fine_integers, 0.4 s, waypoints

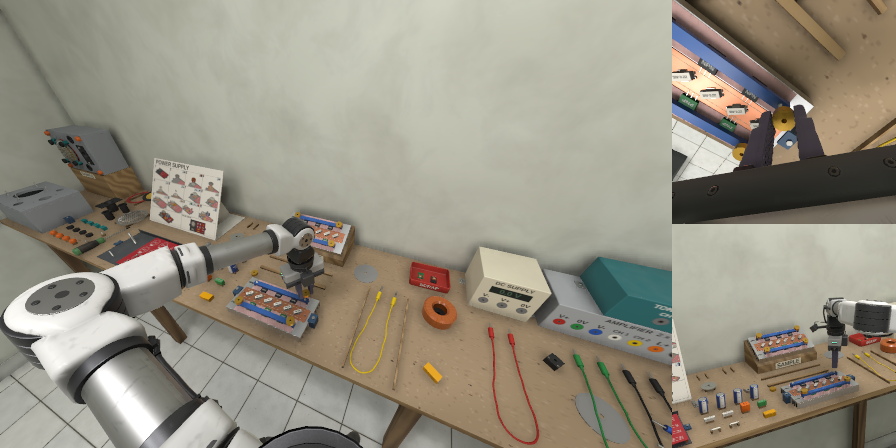R 687 -41 77, 0 -1 -100, 26 -97 1, 22. Base. Camera 254 -22 638, 78 -21 -59, -25 -97 0
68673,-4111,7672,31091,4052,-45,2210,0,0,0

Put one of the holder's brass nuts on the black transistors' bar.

68704,-3623,6816,31004,4739,-39,0,4,4,1
